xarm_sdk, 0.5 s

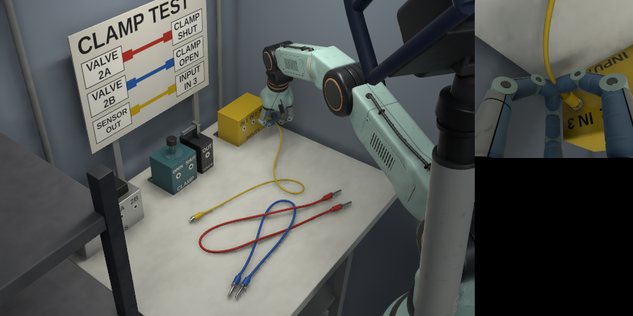R 658 -310 47, 16 -16 -97, 91 41 8, 0, tips 0 0 131, 9 4 132, -7 2 131. Base. Camera -191 727 954, 55 -57 -62, -72 -70 0
arm.set_servo_cartesian([658.2, -310.4, 46.7, 175.1, 12.1, 113.5])
arm.set_gripper_position(0)
arm.move_thumb(0.0, -0.5, 131.2)
arm.move_index(9.3, 4.0, 131.6)
arm.move_middle(-6.9, 2.3, 131.1)
base.move(0.0, 0.0, 0.0)

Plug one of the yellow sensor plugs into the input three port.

arm.set_servo_cartesian([653.5, -310.9, 49.0, 175.2, 12.1, 113.5])
arm.set_gripper_position(169)
arm.move_thumb(0.0, -21.3, 133.3)
arm.move_index(19.3, 11.5, 133.0)
arm.move_middle(-17.9, 10.3, 133.1)
base.move(0.1, 0.0, 0.0)
